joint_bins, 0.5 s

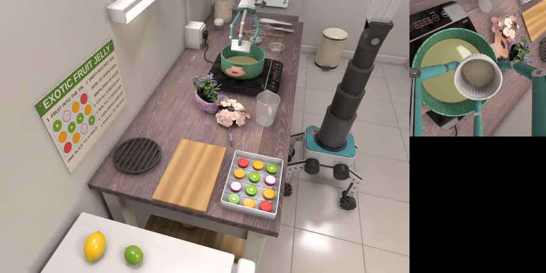R joints 69 11 -71 89 77 -73 43, 587 213 191, 1 53 -85, 87 41 27, 82, tips 0 -47 199, 41 24 200, -41 24 199. Torso joints 500. Base. Camera 412 1464 808, 20 -69 -69, -96 -27 0

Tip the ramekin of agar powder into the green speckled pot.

123 123 125 126 124 138 130 99 128 128 128 128 128 128 128 128 128 128 128 128 128
